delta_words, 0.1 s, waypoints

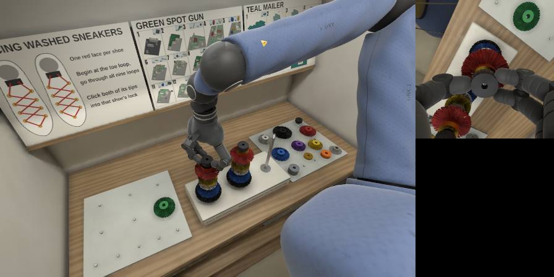R -13 501 427, 1 100 -1, -82 1 58, 29, tips 0 -28 159, 15 22 160, -15 23 160. Base. Camera 1542, -2 68 73, 100 2 0

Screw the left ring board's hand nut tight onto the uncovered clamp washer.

R up 1 ccw 34 tipleft 1 open 12t500495500i500508499m500507500 B500500500
